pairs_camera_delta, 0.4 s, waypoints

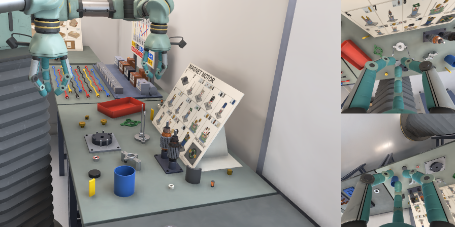R -318 -64 926, -8 93 36, 50 -27 83, 24, tips 0 -20 147, 17 10 147, -17 10 147. L -54 -142 1275, -8 93 35, 64 32 -69, 14, tips 0 15 147, 13 -7 147, -13 -8 147. Base. Camera 1378, 8 -93 -36

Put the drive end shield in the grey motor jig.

R: position x=+0 y=+0 z=+0 grip=+1 thumb thumb_x=+0 thumb_y=+0 thumb_z=+0 index index_x=+0 index_y=+0 index_z=+0 middle middle_x=+0 middle_y=+1 middle_z=+0 | L: position x=-14 y=+11 z=-28 rotation rx=+3.8 ry=-42.9 rz=-16.3 grip=+1 thumb thumb_x=+0 thumb_y=+0 thumb_z=+0 index index_x=+0 index_y=+0 index_z=+1 middle middle_x=+0 middle_y=+0 middle_z=+1 | base forward=+0 left=+0 turn_left=+0.0
